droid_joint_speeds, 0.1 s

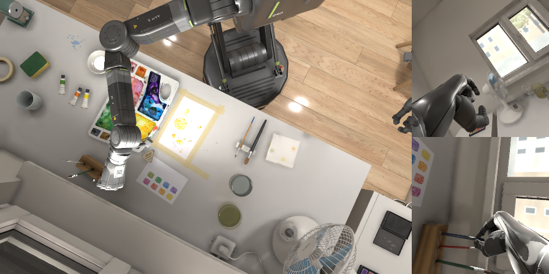R joints -20 77 30 87 31 -49 -4, 420 -761 180, -2 -77 -64, 100 -7 5, 0, tips 15 37 124, 17 54 125, 6 45 63, -10 43 56, -22 42 51. L joints 103 67 -100 110 24 5 71, 550 155 322, 49 -60 -63, -47 43 -77, 15, tips 17 -26 106, 17 -68 108, 6 -44 75, -10 -40 66, -22 -39 59. Torso joints 241. Camera 463 -409 1149, -8 3 -100, 31 95 0

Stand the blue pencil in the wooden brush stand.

[0.02, 0.03, -0.10, -0.08, 0.00, 0.09, 0.05, 1.00, 0.000, 0.000, 0.000, 0.000, 0.000, 0.000, 0.000, 0.000, 0.000, 0.000, 0.000, 0.000, 0.000, 0.000, 0.000, 0.00, 0.00, 0.00, 0.00, 0.00, 0.00, 0.00, 0.85, 0.000, 0.000, 0.000, 0.000, 0.000, 0.000, 0.000, 0.000, 0.000, 0.000, 0.000, 0.000, 0.000, 0.000, 0.000, 0.000]
